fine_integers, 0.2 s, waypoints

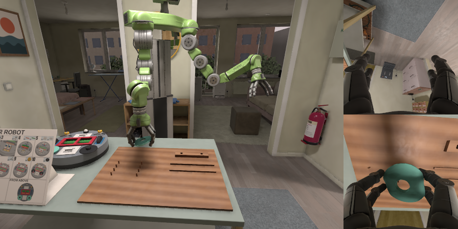R 443 -418 126, 1 0 -100, 59 81 1, 68, tips 18 -42 147, 18 42 147, -18 42 147, -18 -42 147. L 551 454 264, 41 -14 -90, 32 95 0, 126, tips 18 74 147, 18 -74 147, -18 -74 147, -18 74 147. Base. Camera 1123 -725 506, -77 55 -31, 59 81 -1
44343,-41756,12598,9680,29814,65,6777,1839,-4201,14694,1842,4176,14670,-1842,4210,14662,-1843,-4168,14684,55062,45433,26439,4421,26581,-1039,12610,1842,7399,14658,1842,-7403,14656,-1842,-7402,14656,-1842,7406,14655,0,0,0

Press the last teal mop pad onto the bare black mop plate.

40536,-45818,12577,9382,29967,-30,6797,1839,-4215,14693,1842,4192,14671,-1842,4176,14660,-1842,-4124,14683,55030,45425,26463,4425,26584,-1014,12610,1842,7401,14657,1842,-7402,14656,-1842,-7401,14656,-1842,7408,14653,-1,9,1
